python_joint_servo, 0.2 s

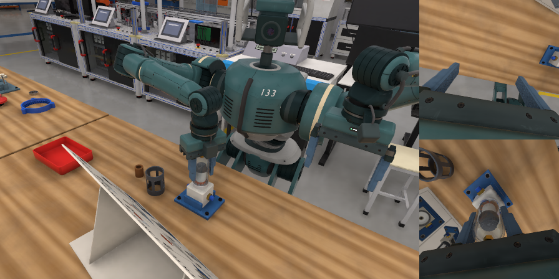R joints 112 14 -98 101 -69 84 20, 381 11 109, 0 0 -100, -90 43 0, 44. L joints -7 126 30 110 131 -94 34, 347 319 244, 0 0 -100, 0 -100 0, 110. Torso joints 254. Base. Camera 852 327 560, -72 -46 -52, -56 82 6
right.servo_j([1.957, 0.247, -1.705, 1.771, -1.212, 1.468, 0.349])
right.gripper.move(0.044)
left.servo_j([-0.126, 2.204, 0.530, 1.923, 2.284, -1.646, 0.596])
left.gripper.move(0.110)
torso.move(0.254)
base.move(0.000, 0.000, 0.000)

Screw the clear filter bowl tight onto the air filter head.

right.servo_j([2.006, 0.248, -1.757, 1.788, -1.173, 1.420, 0.845])
right.gripper.move(0.034)
left.servo_j([-0.124, 2.204, 0.530, 1.926, 2.284, -1.645, 0.598])
